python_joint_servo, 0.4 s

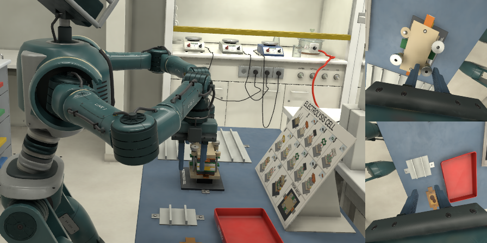R joints 82 66 -73 126 94 -100 -22, 356 -258 171, 0 0 -100, 99 -13 0, 42. L joints 89 27 -90 103 -91 90 169, 427 65 127, 0 0 -100, -100 -4 0, 33. Torso joints 386. Base. Camera 128 -1343 619, 17 94 -29, 99 -16 5
right.servo_j([1.436, 1.155, -1.279, 2.208, 1.632, -1.739, -0.386])
right.gripper.move(0.042)
left.servo_j([1.550, 0.467, -1.567, 1.796, -1.589, 1.571, 2.941])
left.gripper.move(0.033)
torso.move(0.386)
base.move(0.000, 0.000, 0.000)

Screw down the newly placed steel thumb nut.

left.servo_j([1.550, 0.466, -1.568, 1.795, -1.589, 1.571, 2.946])
left.gripper.move(0.000)
